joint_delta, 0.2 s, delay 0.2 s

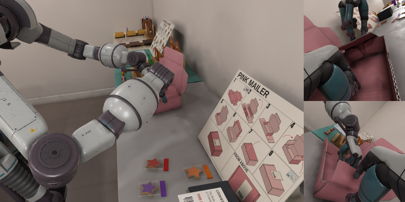R joints 59 39 -47 102 88 -51 -50, 681 -15 97, 23 35 -91, 8 92 38, 25, tips 21 26 153, 22 89 154, 9 54 93. L joints 55 51 -53 104 76 -35 -19, 680 122 19, 16 -28 -95, -57 76 -32, 0, tips 30 -54 100, 28 -49 148, 9 -54 93. Torso joints 514. Base. Camera 518 -1003 571, 10 89 -45, 99 -15 -9

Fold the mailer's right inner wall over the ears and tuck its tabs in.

R502496499497499500500501i500501501m500500500 L496495496489498506488500t500500500i498496502 T499 B500500500
